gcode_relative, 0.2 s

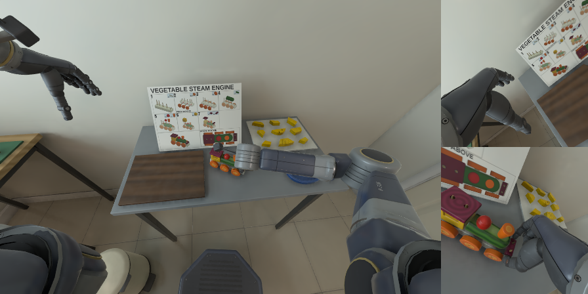R 473 -85 50, 1 2 -100, 93 -37 0, 27, tips 15 17 124, 15 73 125, 7 45 63, -10 42 56, -22 42 51. L 451 386 358, 0 0 -100, -100 0 0, 96, tips 15 12 123, 21 -106 124, 4 -106 125, -13 -107 122, -28 -104 102. Base. Camera 112 4 576, 66 2 -75, 3 -100 0

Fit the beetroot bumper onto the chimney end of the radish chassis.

T1 G91 G1 X-1.1 Y-1.1 Z11.5 A0.3 B0.2 C0.0 S31.7
T1 M100 (thumb) 0.0 -1.5 0.0
T1 M100 (index) 0.0 3.6 0.3
T1 M100 (middle) 0.0 -1.0 7.0
T1 M100 (ring) 0.5 -0.4 3.4
T1 M100 (little) -0.4 -1.0 2.1
